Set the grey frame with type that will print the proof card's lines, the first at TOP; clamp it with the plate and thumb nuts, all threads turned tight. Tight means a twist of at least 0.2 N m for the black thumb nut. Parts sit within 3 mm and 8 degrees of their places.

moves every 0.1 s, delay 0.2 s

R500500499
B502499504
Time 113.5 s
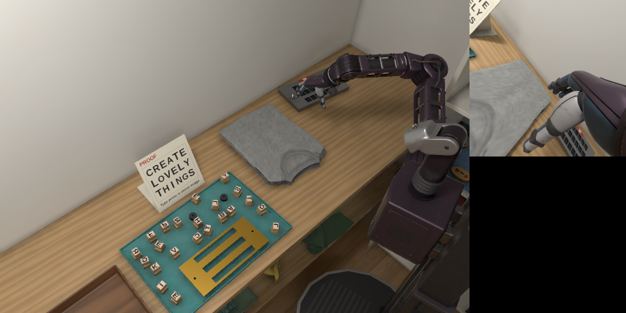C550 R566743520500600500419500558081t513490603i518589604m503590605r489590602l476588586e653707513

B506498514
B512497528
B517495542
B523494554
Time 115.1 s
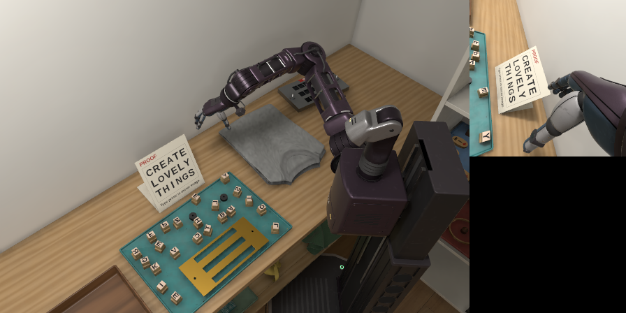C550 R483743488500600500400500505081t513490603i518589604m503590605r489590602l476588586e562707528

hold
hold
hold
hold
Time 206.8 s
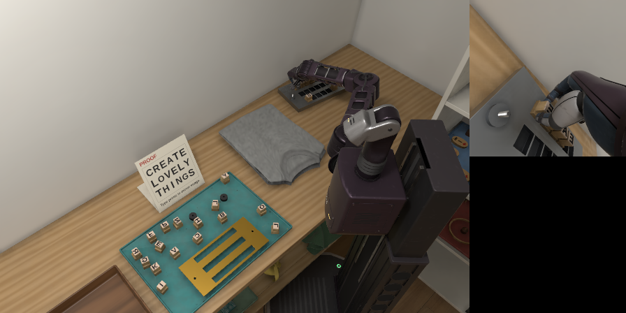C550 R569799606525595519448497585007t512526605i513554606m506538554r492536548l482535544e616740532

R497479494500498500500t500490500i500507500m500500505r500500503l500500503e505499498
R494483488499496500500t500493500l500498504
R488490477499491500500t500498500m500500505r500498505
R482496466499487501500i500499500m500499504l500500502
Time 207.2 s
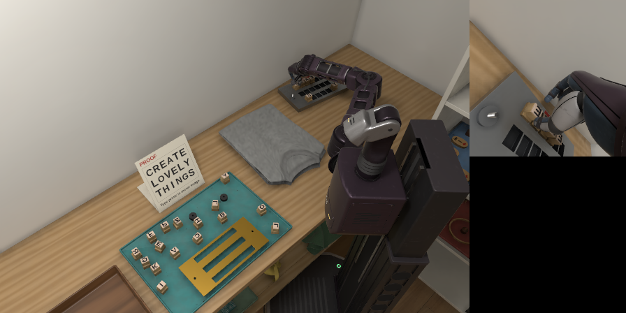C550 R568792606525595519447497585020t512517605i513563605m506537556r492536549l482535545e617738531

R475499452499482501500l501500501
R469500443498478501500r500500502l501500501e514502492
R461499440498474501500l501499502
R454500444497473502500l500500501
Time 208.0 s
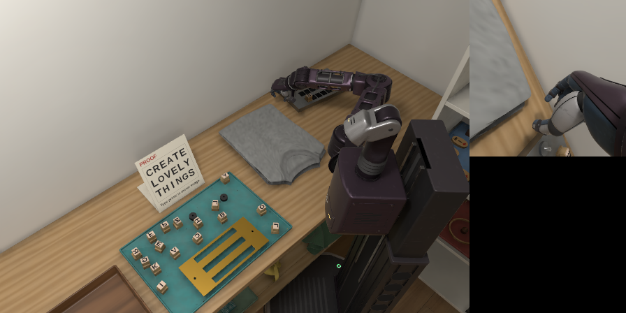C550 R545789573511596525413497549022t512515605i513563605m506536562r492534555l482533550e623737528

R448500453497471501500e466500514
R449499453497470500500e464498513
R452500452497469500500
R456499451497469500500
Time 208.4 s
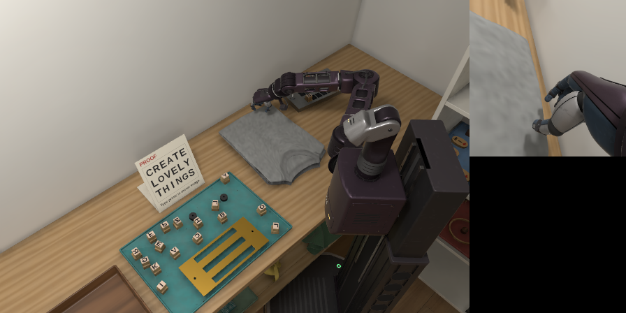C550 R525789556501597523401498513022t512515605i513563605m506536562r492534555l482533550e613737533

R462500448496468499500
R469499445497469499500
R477499441497469499500
R484499439497468498500
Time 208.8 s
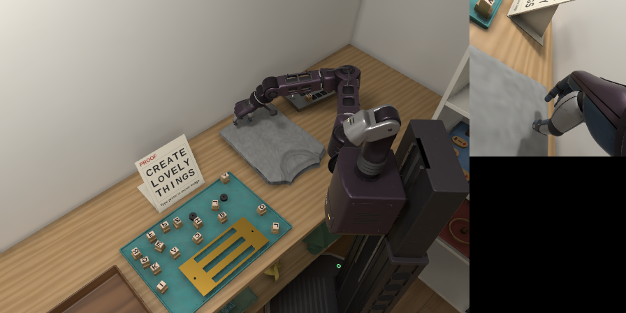C550 R507790537493598518404499471022t512515605i513563605m506536562r492534555l482533550e597736537

R491499437497468498500
R496499437497468498500
R501500437498468497500
R505500438498468497500
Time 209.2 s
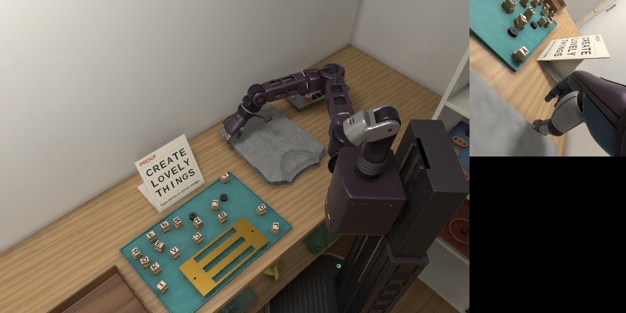C550 R500789514490599511424499435022t512515605i513563605m506536562r492534555l482533550e584735538

R509500440499468497500
R513499442499467497500e465498494
R517500444499467496500e464497492
R520499446499467496500e462497490
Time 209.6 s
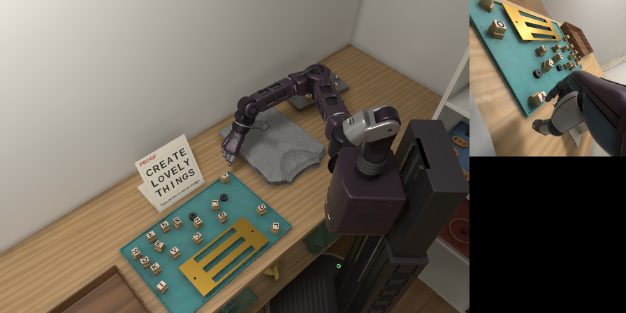C550 R501790490490599504459500409022t512515605i513563605m506536562r492534555l482533550e572736537

R524500449500467496500e464499488
R527500452500467497500e464499486
R530502455501467497500
R531505459501468497500
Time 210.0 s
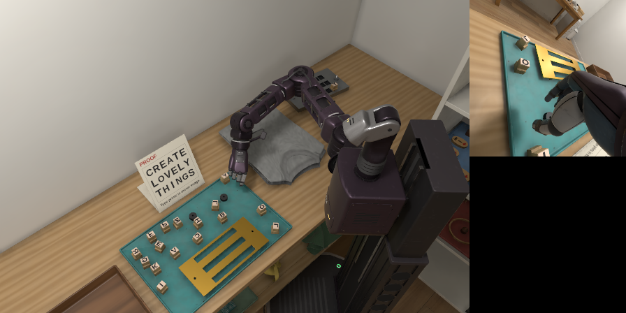C550 R507790471494600500497500400022t512515605i513563605m506536562r492534555l482533550e557735534

R529509466501471497500
R525512474501477497500
R518511483501484498500
R512509490501490499500
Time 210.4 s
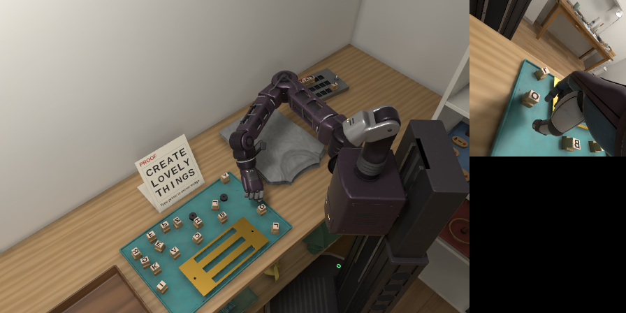C550 R519791453498600500543501410022t512515605i513563605m506536562r492534555l482533550e543735527

hold
R502502498
hold
hold
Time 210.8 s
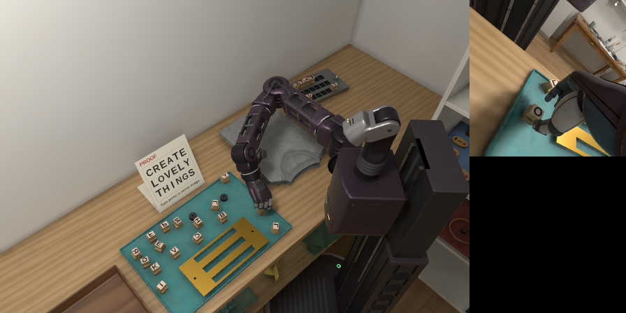C550 R525795448500600501557501418022t512515605i513563605m506536562r492534555l482533550e538737523

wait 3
R501500500
hold
R502500499
hold
hold
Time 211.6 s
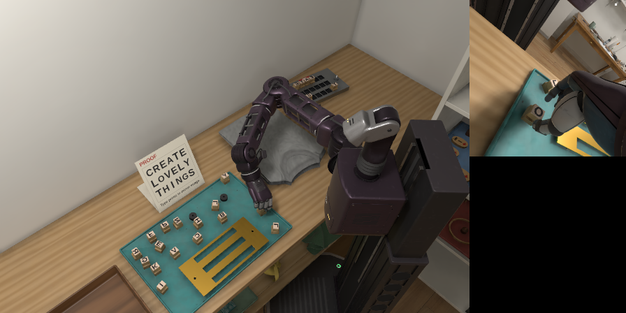C550 R525795448500600501557501418022t512515605i513563605m506536562r492534555l482533550e538737523

hold
R500506500t500505500i500495500
R500512500
R500514500t500505500i500494500
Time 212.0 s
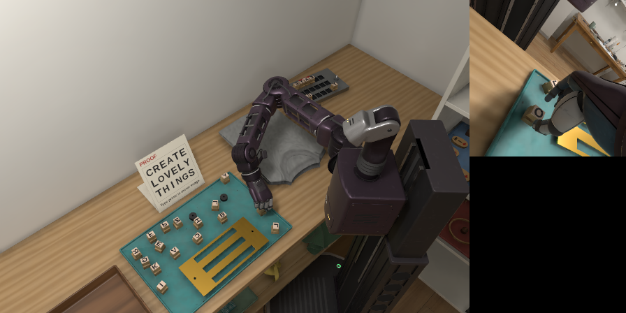C550 R525795448500600501557501418021t512516605i513563605m506536562r492534555l482533550e538737523

R500511499499500500500t500505500i500494500
Rt500505500i500494500
Rt500505500i500494500
Rt500505500i500494500
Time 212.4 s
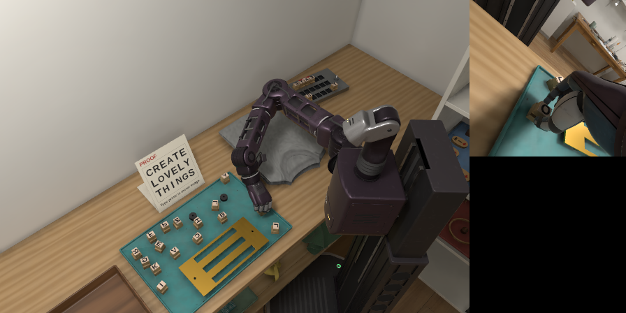C550 R525800448500600500557500418012t512522605i513555606m506536562r492534555l482533550e538740523

Rt500501500i500497500
Rt501505498i501494498r500500499l500500499
Rt501508498i502492497m500500497r500500497l500500498
R500496499t501509497
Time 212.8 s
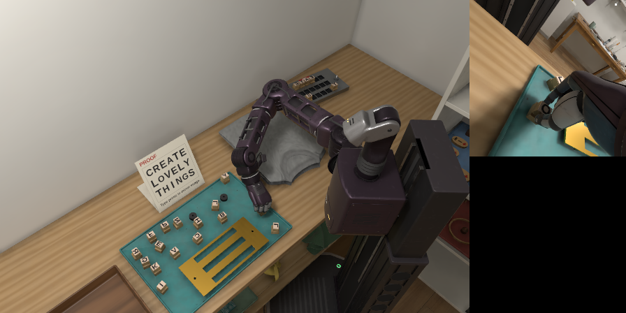C550 R525800448500600500557500418008t512524605i513552606m506536562r492534555l482533550e538740523

R500491499t501510498i501491498l501500498
R501483499m500500497r500500498l501500498e501490501
R501477499r500500498e501487501
R501475499m500500497r500500498l500500498e502487502
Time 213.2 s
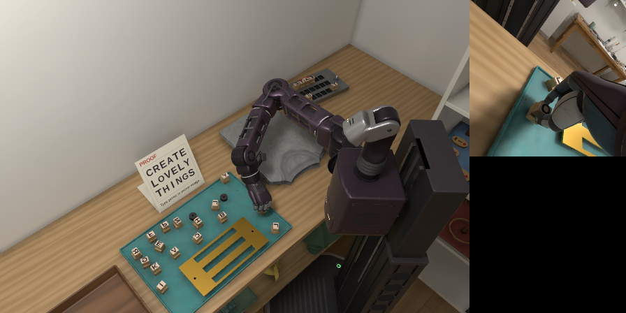C550 R525798448500600499557500418006t513525604i513551606m506536559r492534553l482533548e538739523

R501477499e502490502
R500484499m500500498r500501498l500501498
hold
hold
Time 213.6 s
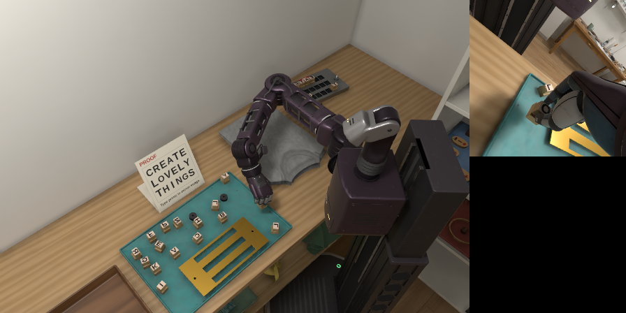C550 R525790448500600500557500418006t513525605i513551606m506537556r492534551l482533546e539735524

hold
R502496505i502491497m500501499r499501499l500501499
R503493512500501500500
R505493524500503500500
R507496536501507500500
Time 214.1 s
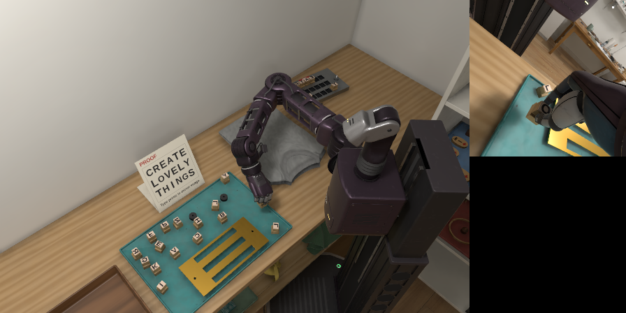C550 R525788449500600500557500418006t513525605i513551606m506537555r492535549l482534544e539734524

R509498552501513500500
R509499563500520500500
R507500566500526500500
R505500564500530500500
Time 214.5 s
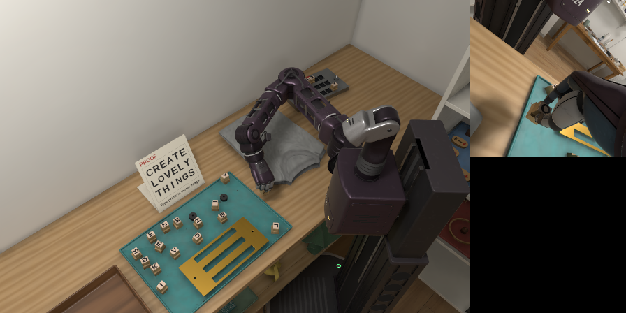C550 R527786462500600500550500413007t513525605i514551606m506538554r491535548l482535544e554734532

R503500561501531500500
R502500559501532500500
R503500558501533499500e553504497
R504500558501533499500e547506494
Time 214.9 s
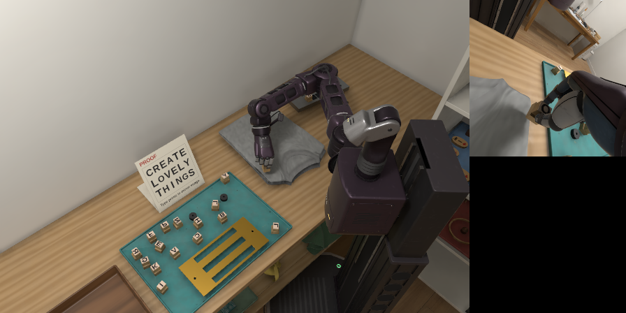C550 R529786485499600499519499402007t513525605i514551606m506538554r491535548l482535544e582735538

R506500557501533499500
R508500557501533500500
R510501556501533500500
R512500556501533500500
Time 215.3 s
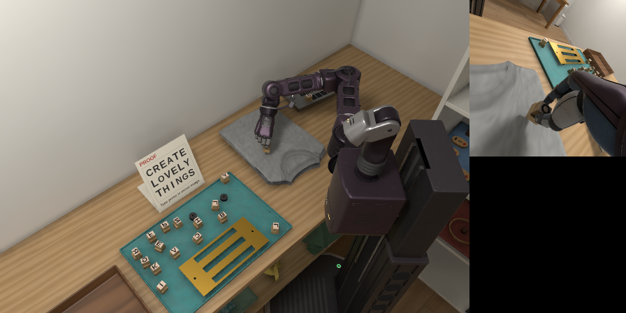C550 R531786510500600500471500404007t513525605i514551606m506538554r491535548l482535544e601737537

R515500555501532500500e527504490
R517500555501533500500
R519500554500533500500
R522500554501532500500
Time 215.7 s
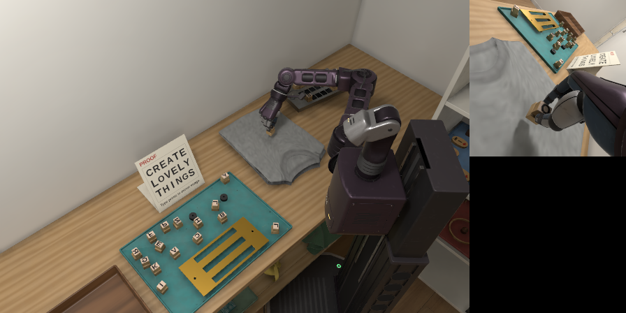C550 R536786530500600500437500423007t513525605i514551606m506538554r491535548l482535544e613737533

R524499554501532500500
R527499553501532500500
R529500552501532499500
R532500551501533499500
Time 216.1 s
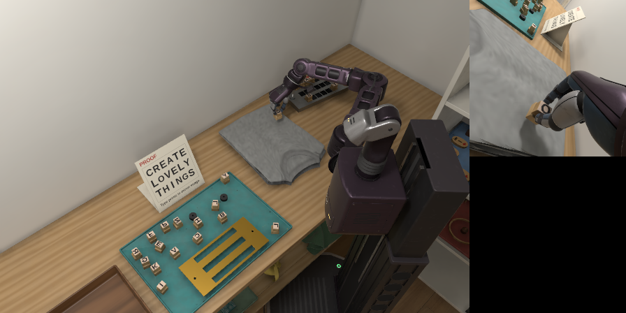C550 R545786554500600500408500462007t513525605i514551606m506538554r491535548l482535544e621737529

R534500550501533499500
R536499548501532500500
R537499547501532500500
R539499546501531500500
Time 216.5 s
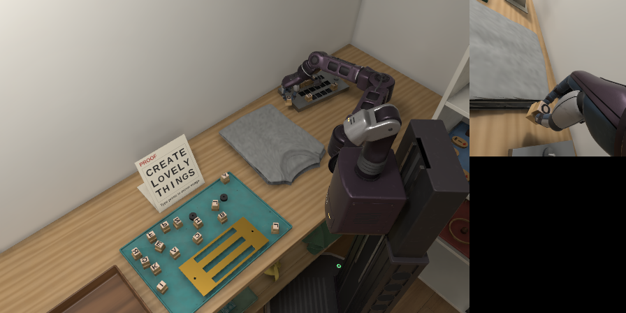C550 R556786571500600500400500499007t513525605i514551606m506538554r491535548l482535544e626736526

R542500546501532499500t502509498
R544501544501532499500
R545503542501532499500
R545504539501530500500
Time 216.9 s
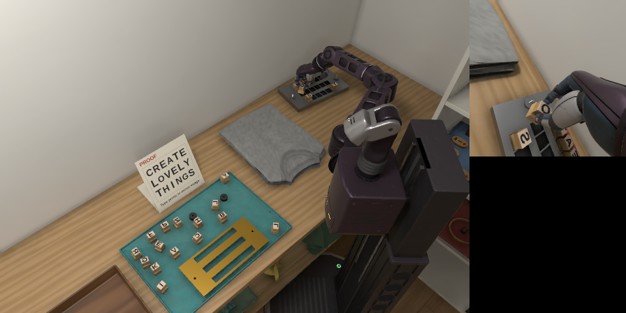C550 R572786590500600500408500540007t513525605i514551606m506538554r491535548l482535544e627734525

R540504533500526500500
R532504526501521499500
R521503517501515499500
R512502510501509499500
